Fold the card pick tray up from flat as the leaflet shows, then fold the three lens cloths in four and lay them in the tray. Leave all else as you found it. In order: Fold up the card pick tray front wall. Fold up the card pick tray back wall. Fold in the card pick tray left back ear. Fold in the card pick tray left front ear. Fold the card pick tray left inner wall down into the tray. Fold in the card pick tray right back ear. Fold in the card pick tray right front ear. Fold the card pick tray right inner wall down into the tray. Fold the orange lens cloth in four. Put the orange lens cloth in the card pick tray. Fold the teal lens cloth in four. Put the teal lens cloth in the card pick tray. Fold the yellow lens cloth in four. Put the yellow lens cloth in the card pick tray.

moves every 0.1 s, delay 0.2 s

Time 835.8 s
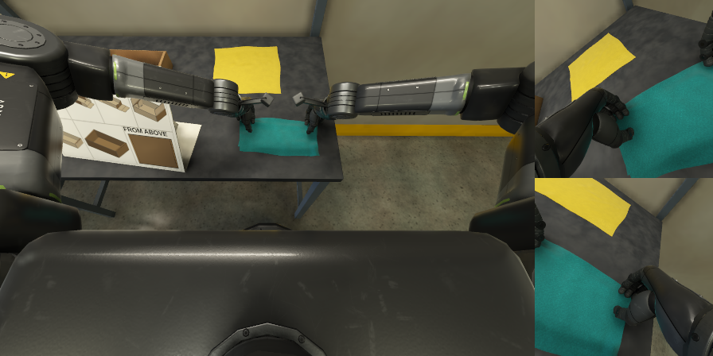C567 R534638358487599490505510599024t515527625i521566626m504567625r487566621l473569609e603553305 L483638360512599489494490401025t515473624i521433625m504433625r487433621l472432609e411549315 E500566

R500500502 L500501505
hold
hold
hold
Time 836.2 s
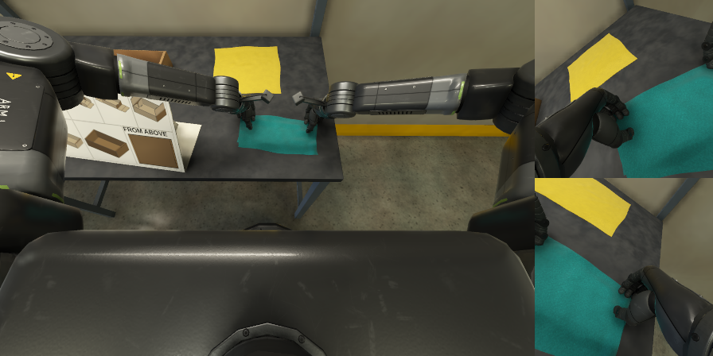C567 R534639359487599491505510599024t515527625i521566626m504567625r487566621l473569609e602554306 L483639363512599489494490401025t515473624i521433625m504433625r487433621l472432609e412550316 E500566

hold
hold
L499499499
hold
R499499498
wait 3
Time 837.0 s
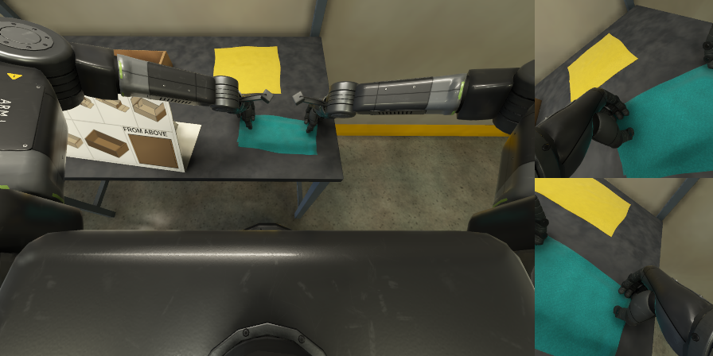C567 R534639359487599491505510599024t515527625i521566626m504567625r487566621l473569609e602554306 L483639363512599489494490401024t515473624i521433625m504433625r487433621l472432609e412550316 E500566

R503487498501499501500 L500490497500501501500t500503500i500497500m500497500r500497500l500497500
R507475497502498502500e512484492 L501482496500502501500
R509467496503497502500 L502476496501504500500
R510467494503496502500t500498500i500503500m500502501r500503500l500502500 L503477495501505500500t500503500i500498500m500498500r500497500l500497500
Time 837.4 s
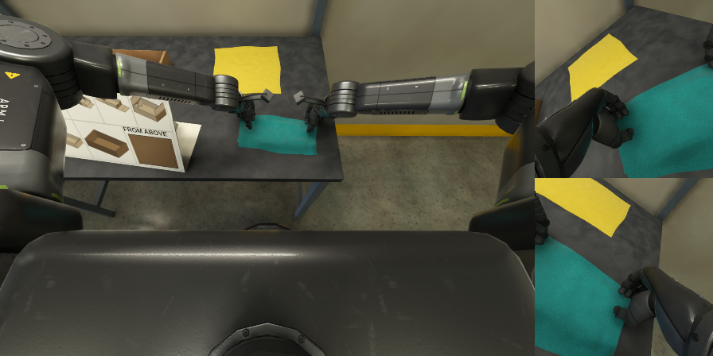C567 R535636359486599491505510599024t515527625i521566626m504567625r487566621l473569609e603554305 L483637363511599489493490401027t515474624i521432625m504432625r487432621l472430609e412550316 E500566

R513461492504493503500m500503501l500503500 L504481495502510501500t500506500i500494500m500494500r500493500l500493500
R517454490505490504500m500502500 L505486494502515501500r500494500e499487499
R519450488506488505500t500499500r500501500 L505490494502518501500e500486499
R519449487507488505500 L506490493501519501500t500502500e500486499
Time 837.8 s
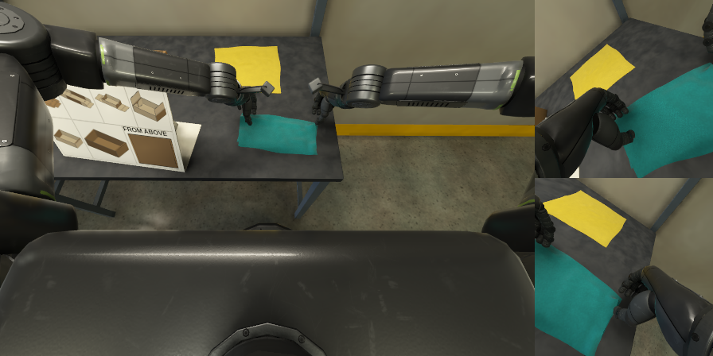C567 R539622357483598495497505600028t515525625i521569626m504569626r487569621l473571609e611546299 L485629361510599490484492402037t515479624i521427625m504427625r487426621l472424609e410544315 E500566

R519449487507488505500 L506490493501519501500
R519449487507488505500 L506490493502519501500
R519448487507488505500 L505489494502519501500
R518449487507489505500 L505490493502519501500t500503500i500497500m500497500r500497500l500497500
